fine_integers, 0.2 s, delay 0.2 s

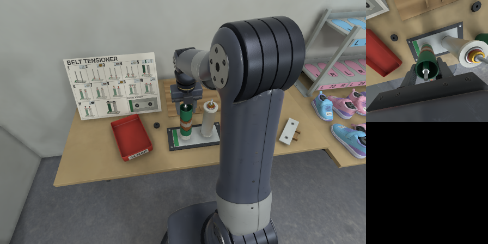R 501 62 197, 0 -1 -100, 2 -100 1, 52. Base. Head -8 51. Camera 17 143 729, 62 -9 -78, -14 -99 0
50066,6198,19739,31307,312,-71,5216,0,0,0,-1399,8901

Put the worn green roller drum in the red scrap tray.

50086,6151,27398,31309,321,-23,3980,1,9,0,-1417,8889
